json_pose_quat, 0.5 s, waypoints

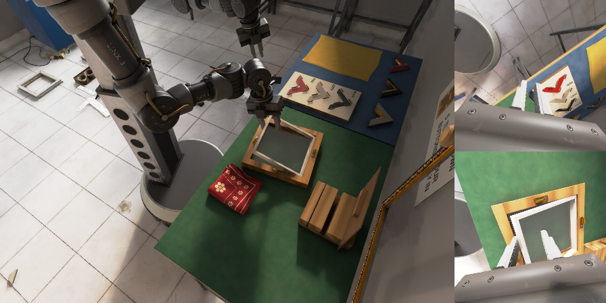R 440 -50 66, 29 -5 -96, 94 -16 29, 44. L 337 227 151, 21 11 -97, 87 44 24, 16. Base. Camera 480 -647 741, -19 55 -81, 96 26 -5
{"right": {"position": [0.440, -0.050, 0.066], "rotation": [0.112, 0.754, 0.640, 0.097], "gripper": 0.044}, "left": {"position": [0.337, 0.227, 0.151], "rotation": [0.062, 0.520, 0.846, 0.104], "gripper": 0.016}, "base": [0.000, 0.000, 0.000]}

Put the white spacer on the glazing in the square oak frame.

{"right": {"position": [0.434, -0.048, 0.046], "rotation": [0.098, 0.756, 0.641, 0.086]}, "left": {"position": [0.336, 0.227, 0.151], "gripper": 0.017}, "base": [0.000, 0.000, 0.001]}
